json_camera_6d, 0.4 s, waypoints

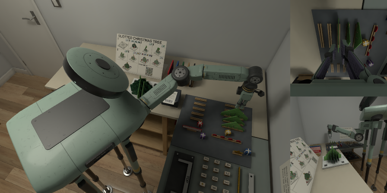R 565 49 1122, 9 63 77, -34 75 -57, 14. Base. Camera 1097, -9 -63 -77
{"arm": {"position": [0.565, 0.049, 1.122], "rotation": [0.935, 0.214, -0.282, -0.343, 0.746, -0.571], "gripper": 0.014}, "base": [0.000, 0.000, 0.000]}

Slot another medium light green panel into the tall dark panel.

{"arm": {"position": [0.567, 0.067, 1.144], "rotation": [0.935, 0.213, -0.284, -0.343, 0.746, -0.570], "gripper": 0.014}, "base": [0.000, 0.000, 0.001]}
